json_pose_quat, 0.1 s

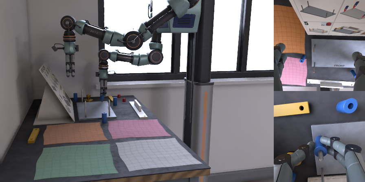R 427 -202 69, 4 2 -100, 0 100 2, 12, tips 0 -15 145, 12 10 145, -12 18 146. L 613 100 242, 0 0 -100, 0 -100 0, 126, tips 0 75 145, 12 -74 147, -12 -74 147. Base. Camera 598 1539 426, -21 -96 -19, -98 22 1
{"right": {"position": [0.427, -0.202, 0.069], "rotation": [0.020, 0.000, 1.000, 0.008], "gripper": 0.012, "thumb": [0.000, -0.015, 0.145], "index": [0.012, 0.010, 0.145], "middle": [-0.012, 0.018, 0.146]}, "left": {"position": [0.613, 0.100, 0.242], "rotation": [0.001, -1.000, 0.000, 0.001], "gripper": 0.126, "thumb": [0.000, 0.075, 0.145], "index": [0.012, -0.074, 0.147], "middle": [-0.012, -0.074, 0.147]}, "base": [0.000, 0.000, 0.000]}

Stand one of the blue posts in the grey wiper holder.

{"right": {"position": [0.427, -0.202, 0.063], "gripper": 0.000, "thumb": [0.000, -0.006, 0.141], "index": [0.012, 0.007, 0.144], "middle": [-0.012, 0.006, 0.142]}}
